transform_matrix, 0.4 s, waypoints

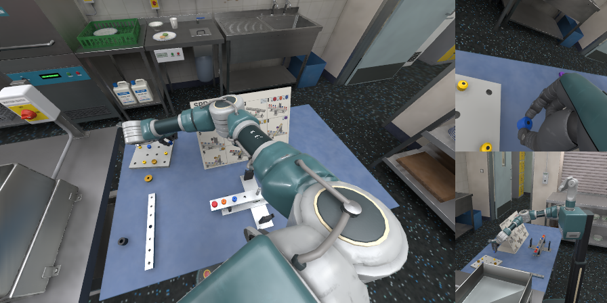R 648 -79 87, 4 -5 -100, 54 -84 7, 6, tips 15 33 124, 15 62 125, 7 45 62, -10 43 56, -22 42 51. Base. Head -35 54. Camera 115 -44 651, 48 -33 -81, -57 -82 0
matrix: 0.840 0.541 0.041 0.648 0.542 -0.839 -0.053 -0.079 0.005 0.067 -0.998 0.087; gripper: 0.006; thumb: 0.015 0.033 0.124; index: 0.015 0.062 0.125; middle: 0.007 0.045 0.062; ring: -0.010 0.043 0.056; little: -0.022 0.042 0.051
base: 0.000 0.000 0.000
head: -0.607 0.949

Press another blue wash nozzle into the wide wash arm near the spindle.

matrix: 0.994 0.110 0.002 0.511 0.110 -0.992 -0.060 -0.117 -0.004 0.060 -0.998 0.115; gripper: 0.000; thumb: 0.016 0.044 0.121; index: 0.017 0.052 0.122; little: -0.021 0.042 0.050
